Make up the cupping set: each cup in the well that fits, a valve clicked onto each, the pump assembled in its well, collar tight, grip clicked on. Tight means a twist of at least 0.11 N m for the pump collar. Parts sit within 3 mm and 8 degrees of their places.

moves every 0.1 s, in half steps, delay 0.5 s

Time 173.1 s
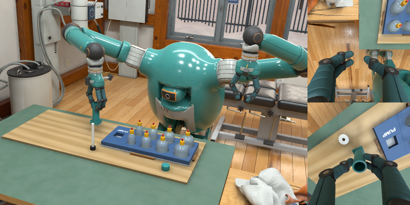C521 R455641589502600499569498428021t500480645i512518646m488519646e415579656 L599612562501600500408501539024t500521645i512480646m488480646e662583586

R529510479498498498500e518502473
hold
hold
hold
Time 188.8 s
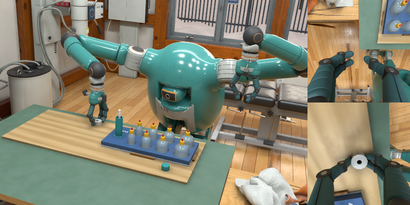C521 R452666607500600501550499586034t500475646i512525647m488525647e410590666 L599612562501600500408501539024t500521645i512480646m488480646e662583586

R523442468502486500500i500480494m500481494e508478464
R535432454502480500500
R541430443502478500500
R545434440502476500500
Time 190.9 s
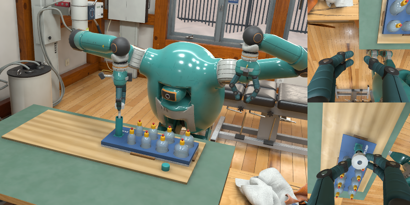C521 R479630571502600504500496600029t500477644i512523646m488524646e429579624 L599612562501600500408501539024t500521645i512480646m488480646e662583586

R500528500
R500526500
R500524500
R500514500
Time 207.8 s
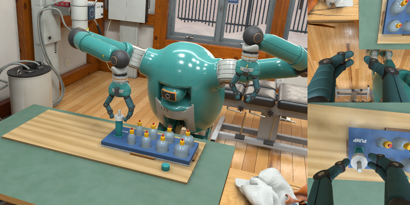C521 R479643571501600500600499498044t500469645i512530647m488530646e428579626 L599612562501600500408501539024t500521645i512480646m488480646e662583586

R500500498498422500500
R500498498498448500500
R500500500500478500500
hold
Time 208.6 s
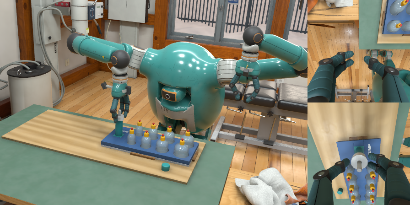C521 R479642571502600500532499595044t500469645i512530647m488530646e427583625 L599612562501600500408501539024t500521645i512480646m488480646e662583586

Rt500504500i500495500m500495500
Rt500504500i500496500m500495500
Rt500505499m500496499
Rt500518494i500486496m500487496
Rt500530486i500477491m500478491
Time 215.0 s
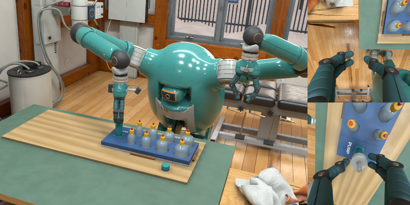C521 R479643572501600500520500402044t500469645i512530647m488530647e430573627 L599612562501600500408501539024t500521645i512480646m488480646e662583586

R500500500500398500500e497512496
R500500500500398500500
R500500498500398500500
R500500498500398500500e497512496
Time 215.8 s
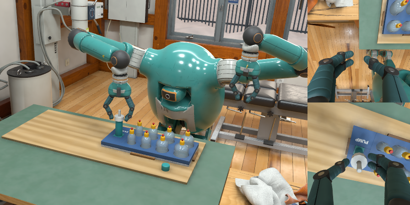C521 R479643571501600500598499517044t500469645i512530647m488530647e428580625 L599612562501600500408501539024t500521645i512480646m488480646e662583586

R500500500500434500500
R500502500500462500500
hold
hold
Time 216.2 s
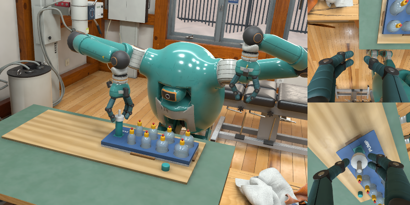C521 R479643571501600501559499581044t500469645i512530647m488530647e427582625 L599612562501600500408501539024t500521645i512480646m488480646e662583586

hold
Rt500505500i500495500m500495500
hold
Rt500505500i500495500m500495500
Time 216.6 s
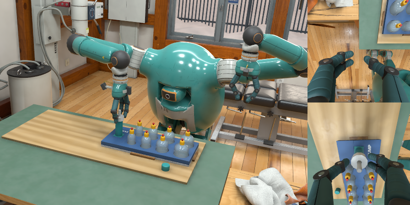C521 R479643571501600501531499595044t500469645i512530647m488530647e427584624 L599612562501600500408501539024t500521645i512480646m488480646e662583586

Rt500505500i500495500m500495500
Rt500501500i500499500m500499500
Rt500513496i500490497m500490497
Rt500526489i500480493m500481493
Rt500530486i500476491m500477491
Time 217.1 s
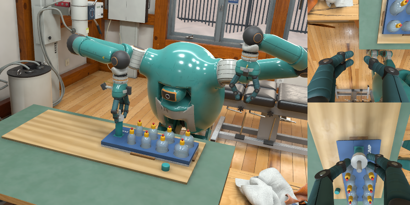C521 R479643571501600501531499595035t500473645i512525647m488525646e427584624 L599612562501600500408501539024t500521645i512480646m488480646e662583586

R500500500500514500500t500526488i500478492m500480493
R500500500500538500500m500479493e502490502
R498498500500564500500t500524490m500480493
R498498500500586500500i500479493
R500500500500598500500t500523491e501486506
R500500500500600500500m500481494
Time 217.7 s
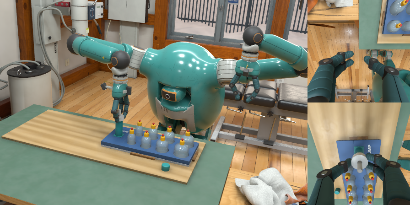C521 R479643571501600501532499595029t500478644i512523646m488523646e427584624 L599612562501600500408501539024t500521645i512480646m488480646e662583586

R500500500500602500500i500480493
R500500502500602500500t500523491e505484503
R500500502500602500500
R500500502500602500500
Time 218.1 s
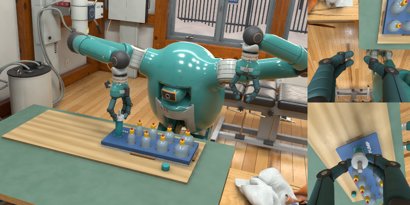C521 R479643571501600501575498566029t500478644i512524646m488523646e427581625 L599612562501600500408501539024t500521645i512480646m488480646e662583586

R500500500500602500500t500522491i500481494m500482494e507484503
R500500500500602500500
R500500502500602500500
R500500502500602500500e507482503
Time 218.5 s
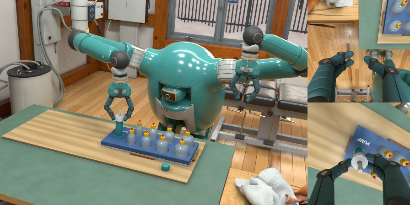C521 R479643571501600500600499495029t500477645i512523646m488523646e428578626 L599612562501600500408501539024t500521645i512480646m488480646e662583586

R500500500500602500500
R502500500500600500500t500521492i500482494m500483495
R502500500500600500500e509482503
R500500500500602500500
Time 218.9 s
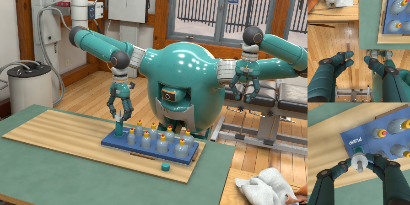C521 R479643572501600500569499427029t500477645i512523646m488523646e429576626 L599612562501600500408501539024t500521645i512480646m488480646e662583586

R500500500500602500500
R502500500500602500500e511480502
R502500500500602500500
R502500498500602500500
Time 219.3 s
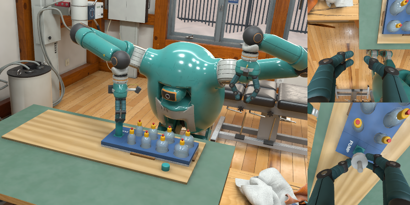C521 R479643572501600500509500400029t500477645i512523646m488523646e430573627 L599612562501600500408501539024t500521645i512480646m488480646e662583586

R500500498500602498500e511482502
R500500498500602498500
R500500500500592500500
R500500500500576500500e511484502
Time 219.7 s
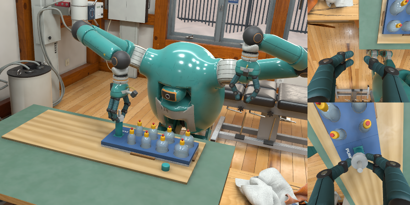C521 R480643572501600501438501422029t500477645i512523646m488523646e432569627 L599612562501600500408501539024t500521645i512480646m488480646e662583586

R500500500500552500500
R500500500500524500500
Rt500520492i500484494m500483494
hold
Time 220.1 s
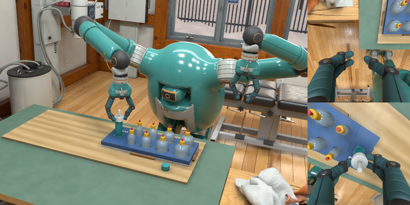C521 R480643571502600501400502496029t500477645i512523646m488523646e435565628 L599612562501600500408501539024t500521645i512480646m488480646e662583586

hold
Rt500510497i500492498m500491498 Lt500507500i500493500m500493500
Rt500501500i500500501m500500501
Rt500499500i500502500m500501500
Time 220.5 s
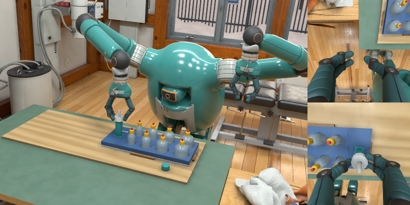C521 R480643571501600501403501525029t500477645i512522646m488523646e436563628 L599612562501600500408501539024t500521645i512480646m488480646e662583586

Rt500498500i500503500m500503500
Rt500497499i500504499m500503499 Lt500501500
Rt500494500i500506500m500506500
Rt500494500
hold
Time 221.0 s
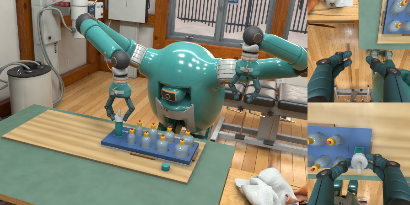C521 R480643571501600501403501525032t500475645i512523647m488524647e436563628 L599612562501600500408501539034t500526645i512475646m488475646e662583586

hold
hold
R500488500 L491502493
R500466500 L473504484
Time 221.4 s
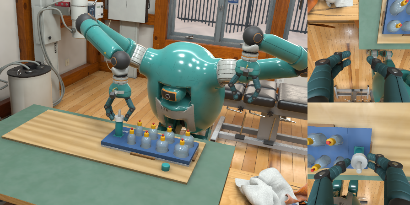C521 R480644571501600501403501526043t500470645i512529646m488529647e436563628 L599612562501600500408501539038t500528645i512473646m488473646e662583586

R491450509500498500500 L451512471
R476446530500494500500e470502539 L433528460
R464448550500488500500e450516557 L424540454e447478448
R452456564500484500500e444524568 L421544452
R447460571500482500500e443530574 L422544454
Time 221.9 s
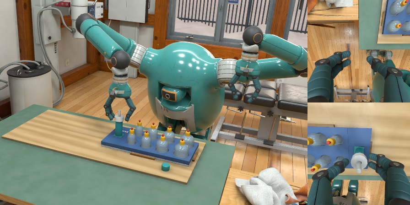C521 R480641571501600501403501526046t500468645i512530646m488531647e436562629 L597612561501600500408501539038t500528645i512473646m488473646e660582584

R445466576502480500500e450530577 L424546454500500502500
R445470576502480500500e456532578 L424546454
R445472576502482500500e462532581 L424550454
R444474578502482502500 L424550454
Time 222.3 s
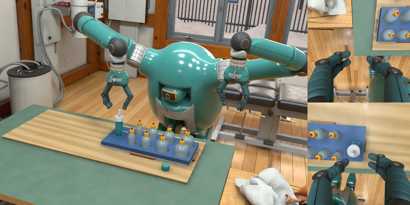C521 R475631577501600500402501522046t500468645i512530646m488531647e430563636 L585618554501600501408501539038t500528645i512473646m488473646e652579575

R444474578500480502500 L424550454
R443474576500480500500 L424550454
R443474576502480500500 L424550456
R445474576502482500500 L426552455
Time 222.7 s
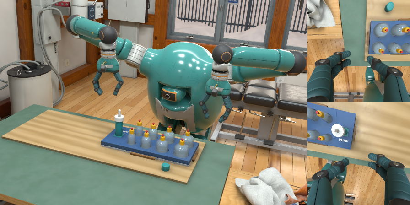C521 R462623596502600499400502505046t500468645i512530646m488531647e417571658 L566629543501600501408501539038t500528645i512473646m488473646e634577562

R447476575502482500500 L428554455
R454480564502484500500 L430556457
R465484546502488502500 L433558458e422528484
R480490526502494502500 L446554466
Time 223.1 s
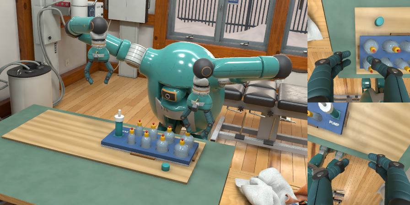C521 R450617613501600499400501491046t500468645i512530646m488531647e413578678 L549640533501600501408501539038t500528645i512473646m488473646e617581553

R493496509 L464542479
L484528490
R500500500500500500500 L495512497
hold
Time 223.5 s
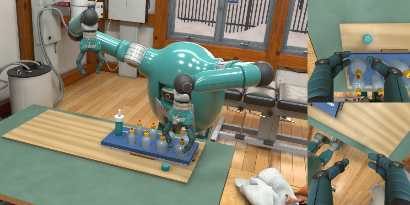C521 R440613626502600499402501479046t500468645i512530646m488531647e413584690 L535650524501600501408501539038t500528645i512473646m488473646e604586549

L500500500
hold
L500506500
L500514502
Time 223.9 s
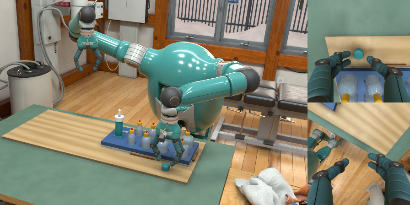C521 R438611630501600500403501476046t500468645i512530646m488531647e414585693 L527660519501600501408501539038t500528645i512473646m488473646e594591547

L500520502
L500520502
L500514500
hold
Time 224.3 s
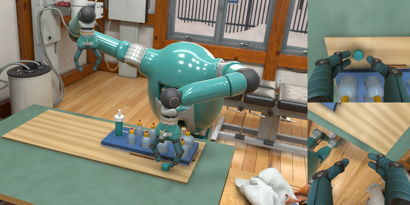C521 R438611630501600500403501476046t500468645i512530646m488531647e414585693 L527660519501600500408501539038t500528645i512473646m488473646e594591547

hold
hold
Lt500492500i500508500m500508500
Lt500496499i500502500m500502500
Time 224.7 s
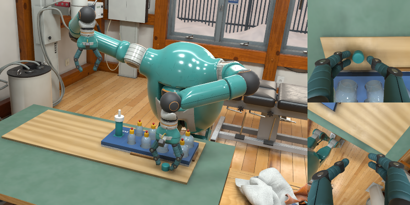C521 R438612630501600500403501476046t500468645i512530646m488531647e414585693 L527665519501600500408501539038t500528645i512473646m488473646e594593547

Lt500485495i500511497m500511497
Lt500495500i500504500m500504500
Lt500498501
Lt500494498i500505499m500506499
Lt500479490i500516494m500516494
Lt500469482i500524489m500524489
